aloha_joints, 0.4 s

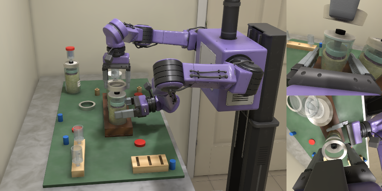R joints 95 6 105 75 -39 -134 -139, 497 43 209, 0 0 -100, -98 19 0, 74. L joints 103 15 49 125 -131 -126 -5, 500 42 105, 99 -1 -11, -1 -100 0, 94. Torso joints 678. Base. Camera 584 1337 735, -13 -91 -40, -99 14 1
[1.798, 0.261, 0.850, 2.182, -2.292, -2.194, -0.090, 1.00, 1.658, 0.109, 1.825, 1.316, -0.679, -2.342, -2.431, 0.79, 0.678, 0.000, 0.000, 0.000]

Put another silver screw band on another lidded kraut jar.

[1.798, 0.261, 0.849, 2.183, -2.292, -2.194, -0.090, 0.95, 1.658, 0.109, 1.825, 1.316, -0.678, -2.342, -2.431, 0.68, 0.678, 0.000, 0.000, 0.000]
